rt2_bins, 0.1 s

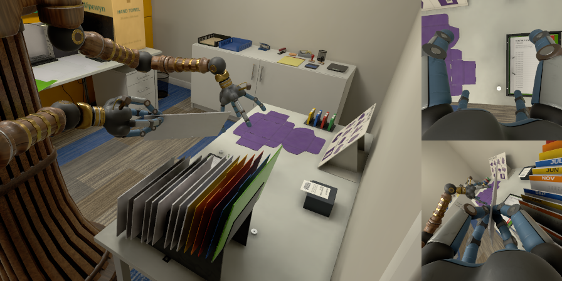R 537 114 429, 58 77 -25, -8 -26 -96, 3, tips 0 -11 179, 12 1 178, 2 11 178, -10 -1 177. L 722 610 237, 54 0 -84, 44 -86 28, 195, tips 0 110 179, 110 0 179, 0 -110 179, -110 0 179. Base. Camera 988 -654 896, -27 81 -53, 93 35 6

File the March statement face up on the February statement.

0 129 140 118 136 132 116 255 128 128 128 128 128 128 128 128 128 128 128 128 128 128 128 128 128 128 0 128 128 128 128 128 128 128 128 128 128 128 128 128 128 128
